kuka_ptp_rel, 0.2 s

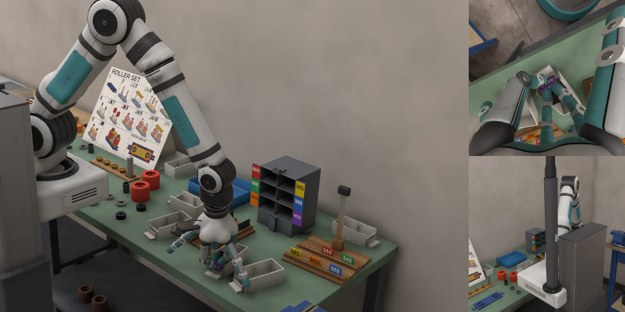R joints 66 29 120 12 34 -88, 264 -393 42, 9 7 -99, 98 19 11, 13, tips 0 -14 147, 110 -36 131, 9 12 147, -9 12 147, -111 -36 131. Torso joints 710. Base. Camera -656 -1261 852, 69 61 -38, 68 -73 4

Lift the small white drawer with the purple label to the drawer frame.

PTP_REL {A1 -1.98, A2 0.71, A3 0.38, A4 -5.54, A5 -2.28, A6 6.63}
GRIP(13.8)
SET_little({little_x -1.5, little_y -0.4, little_z -1.2})
